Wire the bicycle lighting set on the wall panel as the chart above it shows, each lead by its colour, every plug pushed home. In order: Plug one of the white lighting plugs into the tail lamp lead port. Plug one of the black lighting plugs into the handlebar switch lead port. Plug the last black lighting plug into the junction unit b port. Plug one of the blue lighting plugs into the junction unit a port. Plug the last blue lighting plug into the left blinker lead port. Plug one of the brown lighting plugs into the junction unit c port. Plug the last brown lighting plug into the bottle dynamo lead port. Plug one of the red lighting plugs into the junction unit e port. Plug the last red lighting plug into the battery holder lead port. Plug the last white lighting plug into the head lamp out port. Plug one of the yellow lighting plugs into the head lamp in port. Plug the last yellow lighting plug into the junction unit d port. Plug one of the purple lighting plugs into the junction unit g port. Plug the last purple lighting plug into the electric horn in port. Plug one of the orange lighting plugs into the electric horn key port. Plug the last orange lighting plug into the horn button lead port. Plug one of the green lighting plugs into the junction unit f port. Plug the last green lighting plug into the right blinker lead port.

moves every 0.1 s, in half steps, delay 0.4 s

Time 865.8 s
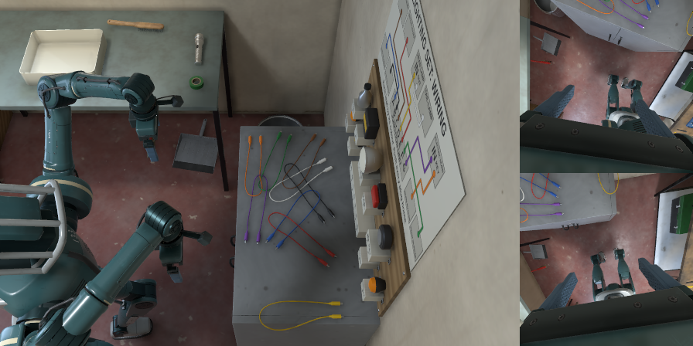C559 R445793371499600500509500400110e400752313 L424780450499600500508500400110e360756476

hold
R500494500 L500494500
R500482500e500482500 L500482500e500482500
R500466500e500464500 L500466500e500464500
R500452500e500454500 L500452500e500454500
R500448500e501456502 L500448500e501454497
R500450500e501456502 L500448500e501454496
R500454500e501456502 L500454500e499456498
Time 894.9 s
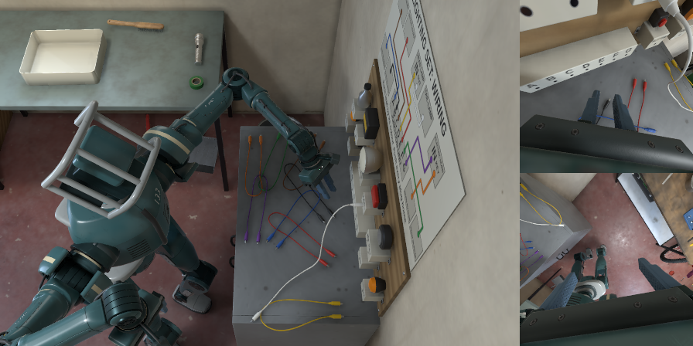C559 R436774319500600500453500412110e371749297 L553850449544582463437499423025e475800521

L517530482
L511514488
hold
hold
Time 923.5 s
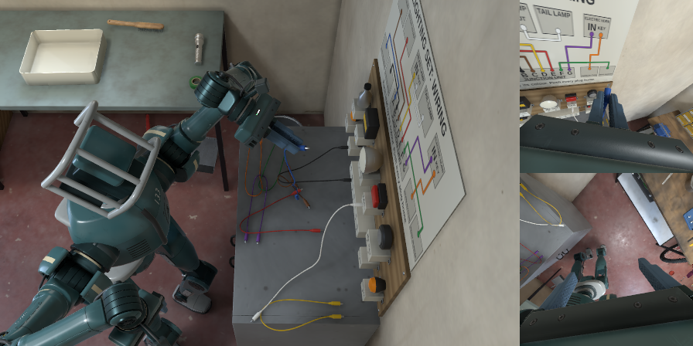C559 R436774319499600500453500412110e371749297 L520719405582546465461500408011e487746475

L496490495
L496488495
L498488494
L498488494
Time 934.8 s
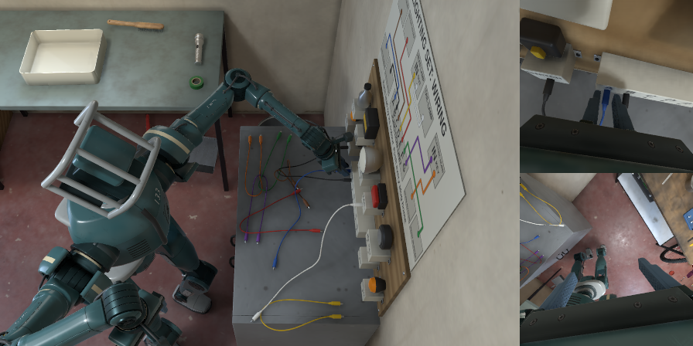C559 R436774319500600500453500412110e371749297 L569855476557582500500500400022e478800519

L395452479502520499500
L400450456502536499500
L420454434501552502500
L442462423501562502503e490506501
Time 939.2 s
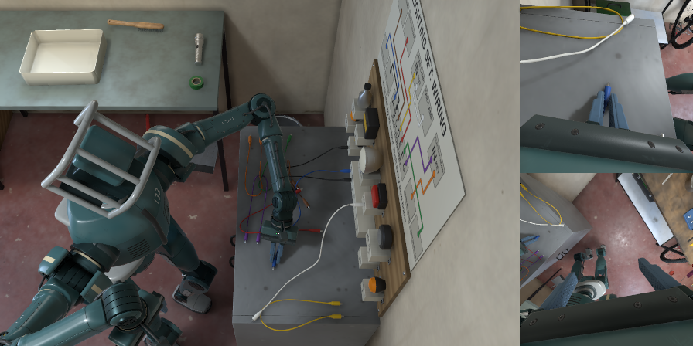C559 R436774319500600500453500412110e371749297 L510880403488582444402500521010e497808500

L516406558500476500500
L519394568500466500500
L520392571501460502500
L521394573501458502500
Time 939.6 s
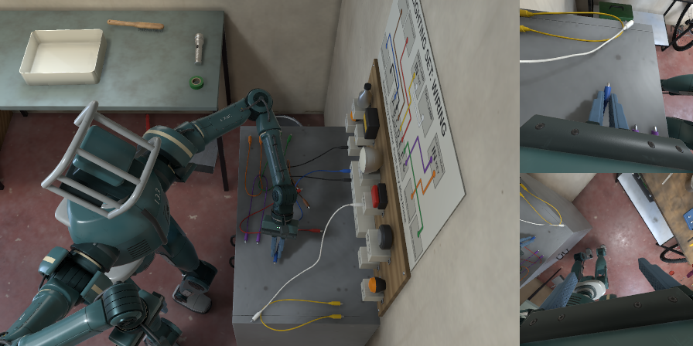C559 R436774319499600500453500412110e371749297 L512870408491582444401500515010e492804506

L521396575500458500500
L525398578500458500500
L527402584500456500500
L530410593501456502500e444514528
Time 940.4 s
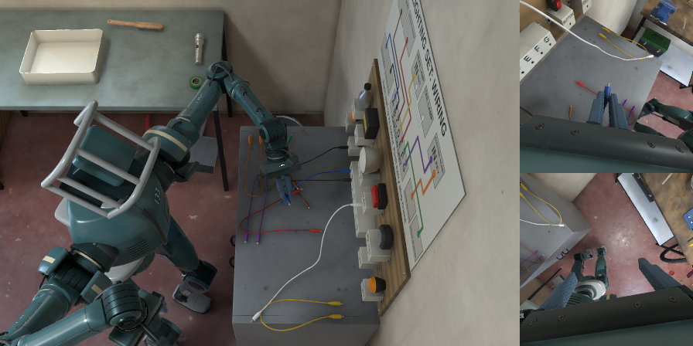C559 R436774319499600500453500412110e371749297 L520827441525582448410500457010e463800528

L538430612500456500500
L539430615500454500500
L539438620502454499500
L541460626502454499500
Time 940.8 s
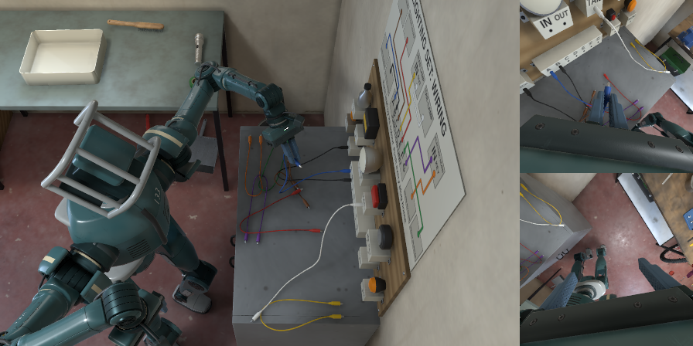C559 R436774319500600500453500412110e371749297 L525813461538582457425500434010e457802530

L542484629502454499500e489502504
L545508632500454500500e486510503
L546528628500456500500
L545556614502460499500
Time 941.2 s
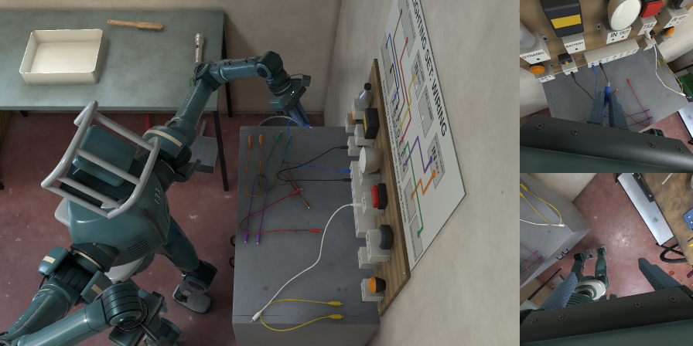C559 R436774319500600500453500412110e371749297 L532799489550582473453500412010e454802531

L542584593502464499500
L540606560502474499500
L536624532500482500500
L531632511500488500500e480512503
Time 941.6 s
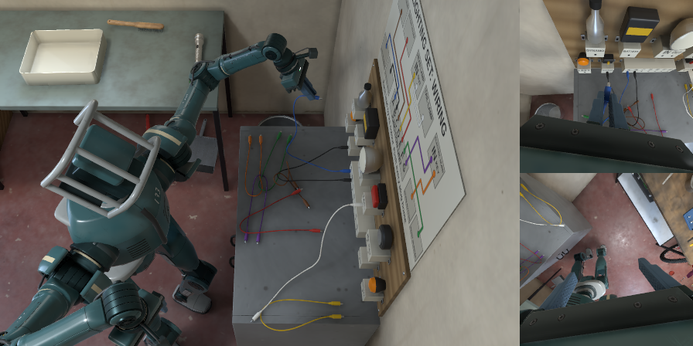C559 R436774319500600500453500412110e371749297 L540805515556582489482499402010e450804532

L528632501500492500500e492512501
L536624494500496500500
L545614491
L552584491500500500500
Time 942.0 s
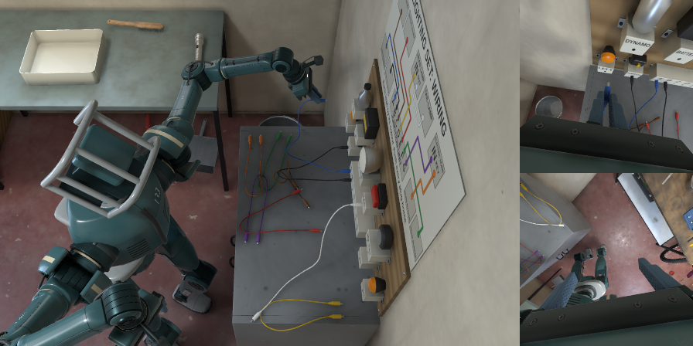C559 R436774319500600500453500412110e371749297 L547829525557582499498500400010e444805533

L552556493
L539530495
L522516497
L510506499
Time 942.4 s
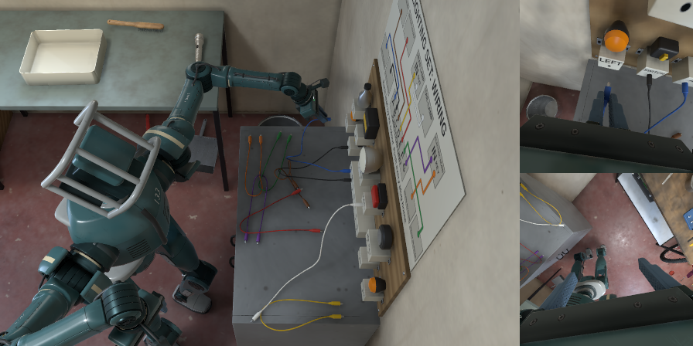C559 R436774319500600500453500412110e371749297 L555851524557582500500500400010e450805532

L504502501
hold
hold
L511500507
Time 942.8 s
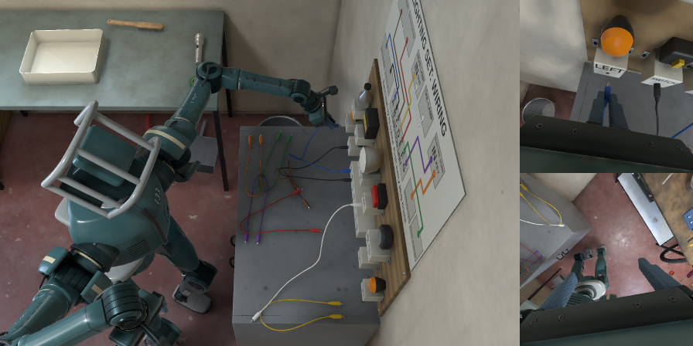C559 R436774319500600500453500412110e371749297 L561855523557582500500500400010e456803530

L519500513
L522502509
L520502504
L522500501
L528498501
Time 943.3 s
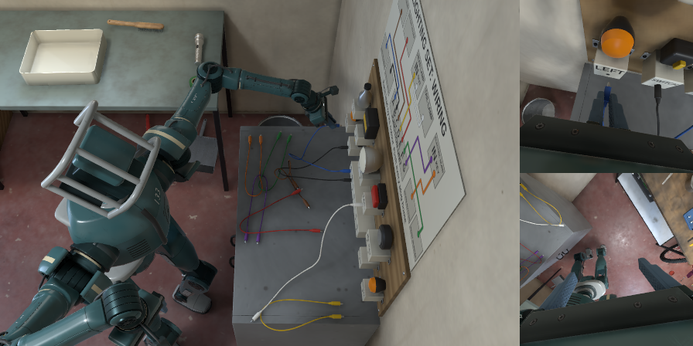C559 R436774319500600500453500412110e371749297 L563855524557582500500500400010e458803530

L538498500
L548498498
L542498500
hold
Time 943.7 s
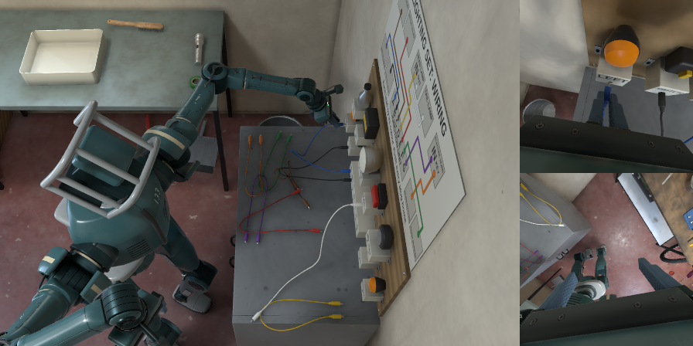C559 R436774319500600500453500412110e371749297 L565856525555583500500500400010e462802528

hold
hold
L508488497
L497482499
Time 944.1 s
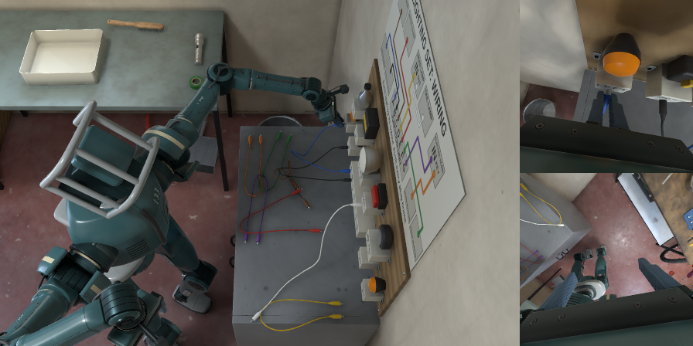C559 R436774319500600500453500412110e371749297 L569856525554584499499500400012e466801527

L495484498
hold
L502502499
L511508501
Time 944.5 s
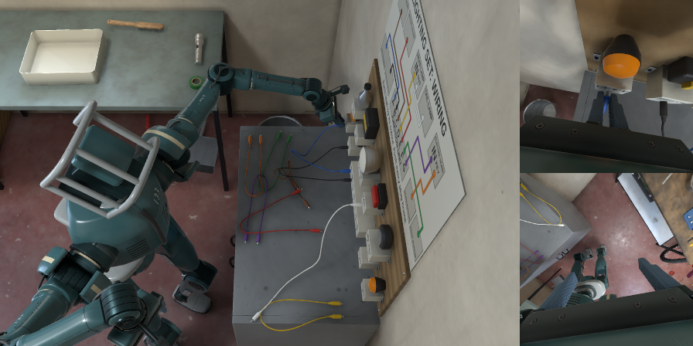C559 R436774319500600500453500412110e371749297 L569856525556583500500500400011e464802528

L516508499
L521502499
L521502499
hold
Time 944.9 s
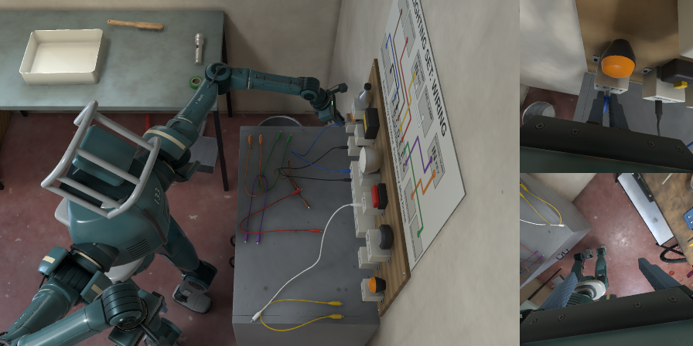C559 R436774319500600500453500412110e371749297 L569854525557582500500500400011e463802528

hold
hold
L510496499
L508496499
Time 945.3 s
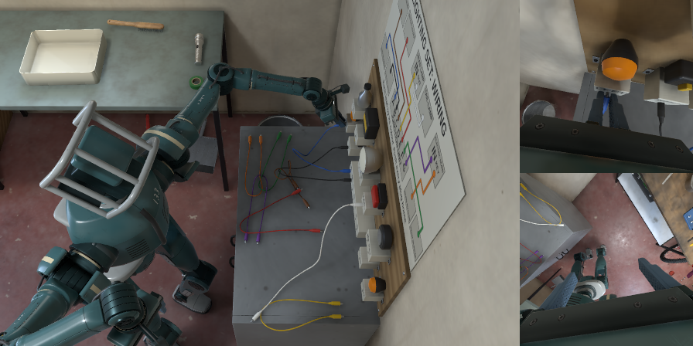C559 R436774319500600500453500412110e371749297 L570855525555583500500500400011e466801527

L510496499
L515496499
L516496499
hold
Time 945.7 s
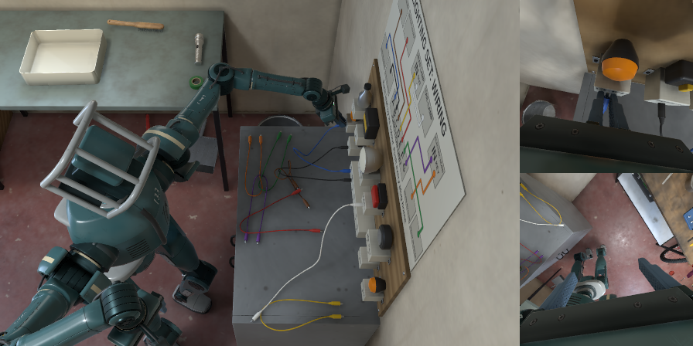C559 R436774319500600500453500412110e371749297 L570855525556583500500500400011e466801527

hold
hold
L493498498
L468502498e453516518
L431518496
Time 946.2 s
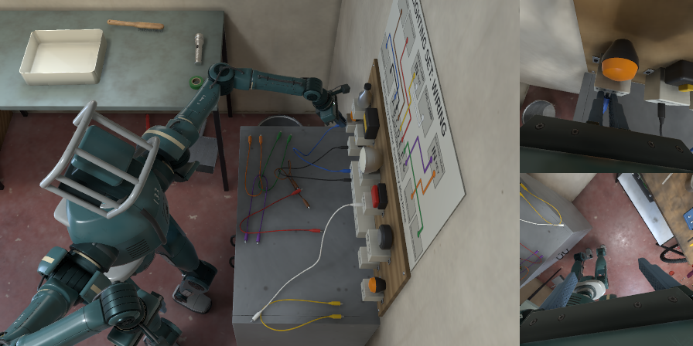C559 R436774319500600500453500412110e371749297 L570855525555583500500500400011e466801527

L411532492
L414558489
L435580488498500501500
L459582491e480504505
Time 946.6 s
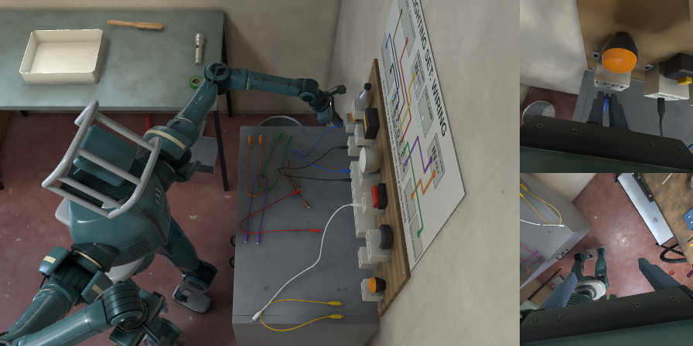C559 R436774319499600500453499412110e371749297 L564857524557582500500500400011e458804530

L477570495e494510500
L488550496e504506499
L495530498
hold
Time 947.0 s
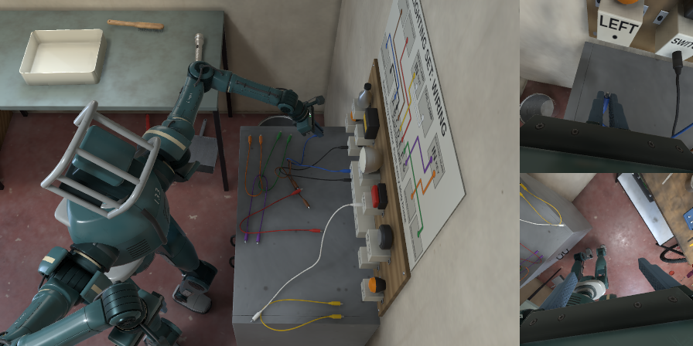C559 R436774319499600500453500412110e371749297 L550871522557582501501501400011e447805533

L497508503499500503500
hold
hold
hold
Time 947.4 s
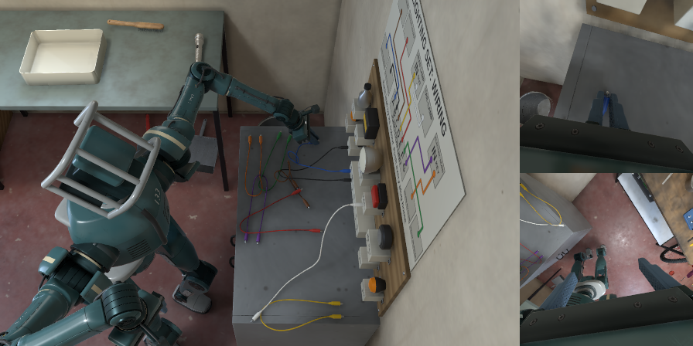C559 R436774319500600500453500412110e371749297 L548878522558582501500500400011e448806532

hold
hold
L500500500500500500500
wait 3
L501500502500500500510
hold
hold
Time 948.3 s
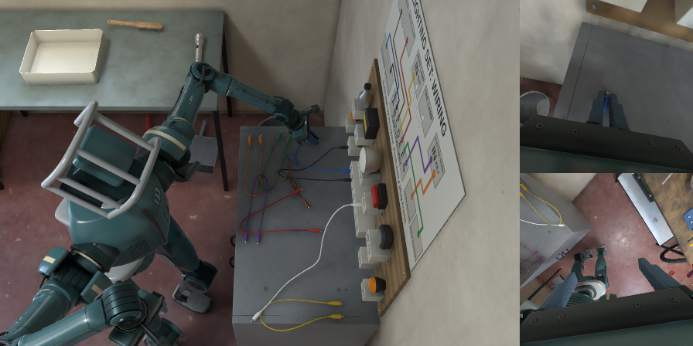C559 R436774319500600500453500412110e371749297 L548878522557582500500500400011e448806532

hold
L499500498
L492506501
L484512501
L482514502501500502500
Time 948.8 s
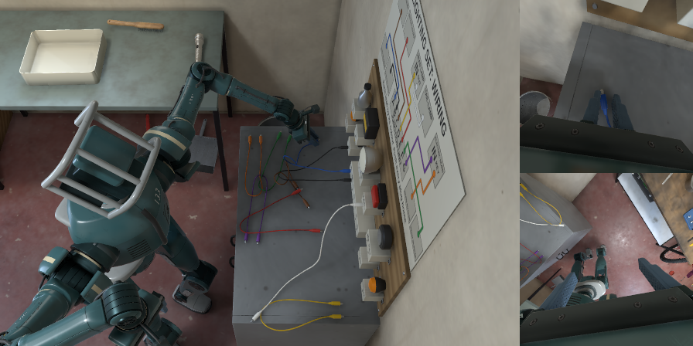C559 R436774319500600500453500412110e371749297 L548878522557582500500500400021e448806532

L484512501
L491506499
L496502499
hold
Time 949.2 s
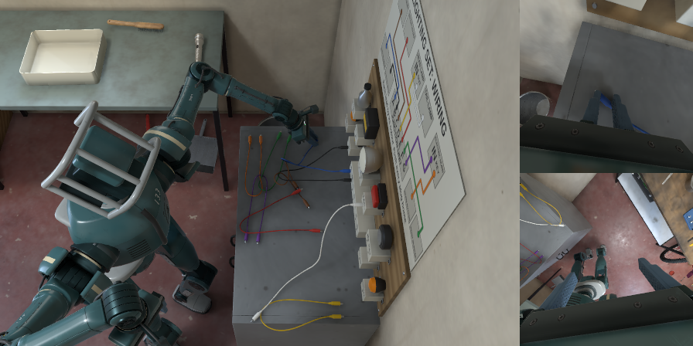C559 R436774319500600500453500412110e371749297 L547878522558581500500500400021e447806533

L500500500500500500490
L500500500500500500490
L500500500500500500490
L500502500500500500494
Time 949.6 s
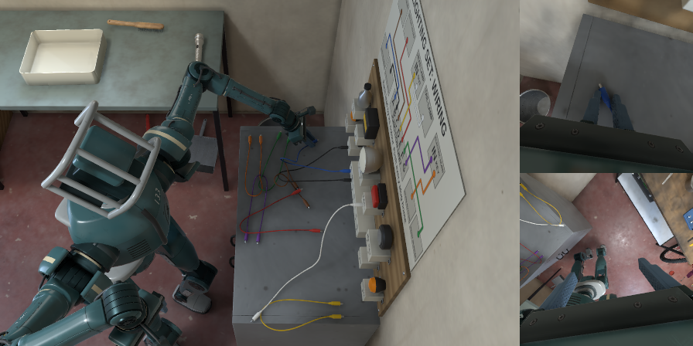C559 R436774319500600500453500412110e371749297 L545880522557582500500500400021e445806533

L500502500500500500494
L501500502500500500495
hold
hold
